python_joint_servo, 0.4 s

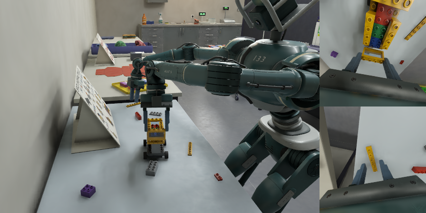R joints 86 65 -99 61 -79 70 -34, 522 -524 36, 15 9 -98, -47 88 1, 38. L joints 99 12 -100 81 89 -100 -30, 497 77 134, 6 34 -94, -99 13 -1, 62. Torso joints 301. Base. Camera 642 894 533, -18 -92 -36, -98 19 0
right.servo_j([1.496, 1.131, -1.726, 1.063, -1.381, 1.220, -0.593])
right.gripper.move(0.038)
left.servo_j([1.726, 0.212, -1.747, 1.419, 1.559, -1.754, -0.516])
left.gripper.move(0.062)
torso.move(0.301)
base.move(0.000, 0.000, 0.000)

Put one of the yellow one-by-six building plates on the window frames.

right.servo_j([1.473, 1.120, -1.726, 1.050, -1.376, 1.198, -0.598])
right.gripper.move(0.025)
left.servo_j([1.712, 0.180, -1.746, 1.378, 1.561, -1.755, -0.526])
left.gripper.move(0.053)
